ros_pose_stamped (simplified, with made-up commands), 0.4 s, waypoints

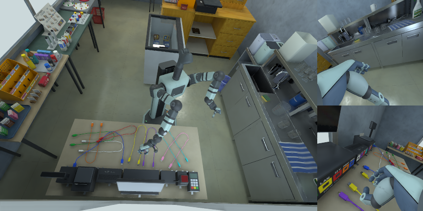R 484 -514 113, 39 -25 -89, -53 -85 0, 9, tips 15 24 91, 15 55 92, 6 37 62, -8 34 55. L 461 319 133, 42 -1 -91, 0 -100 1, 81, tips 13 10 103, 18 -89 104, 3 -89 105, -11 -90 102. Base. Camera 761 -677 1336, -44 34 -83, 46 88 12
right_pose: {position: {x: 0.4844, y: -0.5144, z: 0.1125}, orientation: {x: 0.933, y: -0.270, z: 0.229, w: 0.068}}
right_gripper: {position: 0.0094}
right_thumb: {thumb_x: 0.0146, thumb_y: 0.0237, thumb_z: 0.0906}
right_index: {index_x: 0.0145, index_y: 0.0545, index_z: 0.0919}
right_middle: {middle_x: 0.0056, middle_y: 0.0369, middle_z: 0.0623}
right_ring: {ring_x: -0.0085, ring_y: 0.0341, ring_z: 0.0554}
left_pose: {position: {x: 0.4605, y: 0.3187, z: 0.1332}, orientation: {x: 0.976, y: 0.001, z: 0.216, w: 0.005}}
left_gripper: {position: 0.0806}
left_thumb: {thumb_x: 0.0126, thumb_y: 0.0103, thumb_z: 0.1033}
left_index: {index_x: 0.0178, index_y: -0.0890, index_z: 0.1043}
left_middle: {middle_x: 0.0034, middle_y: -0.0895, middle_z: 0.1053}
left_ring: {ring_x: -0.0106, ring_y: -0.0901, ring_z: 0.1021}
base: {forward: 0.0000, left: 0.0000, turn_left: 0.000}

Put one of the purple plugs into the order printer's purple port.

right_pose: {position: {x: 0.4843, y: -0.5188, z: 0.1085}, orientation: {x: 0.933, y: -0.270, z: 0.228, w: 0.065}}
right_gripper: {position: 0.0093}
right_thumb: {thumb_x: 0.0148, thumb_y: 0.0239, thumb_z: 0.0908}
right_index: {index_x: 0.0143, index_y: 0.0546, index_z: 0.0920}
right_middle: {middle_x: 0.0052, middle_y: 0.0369, middle_z: 0.0627}
right_ring: {ring_x: -0.0085, ring_y: 0.0341, ring_z: 0.0555}
left_pose: {position: {x: 0.4622, y: 0.3133, z: 0.1352}, orientation: {x: 0.976, y: -0.006, z: 0.217, w: 0.002}}
base: {forward: -0.0042, left: 0.0100, turn_left: 0.023}
